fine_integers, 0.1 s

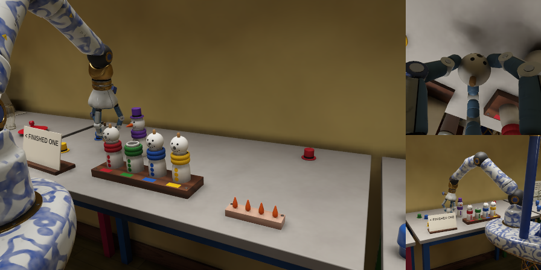R 616 14 85, 11 12 -99, -53 -84 -16, 39, tips 0 -27 146, 25 15 146, -24 13 146. Base. Camera -375 -398 392, 95 8 -31, 7 -100 -4
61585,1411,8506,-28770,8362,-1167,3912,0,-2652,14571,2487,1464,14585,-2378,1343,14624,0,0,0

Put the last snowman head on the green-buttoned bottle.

59623,-304,11262,-29951,4380,-1193,2414,0,-666,13723,-129,-14,13230,265,-125,13178,-4,23,1
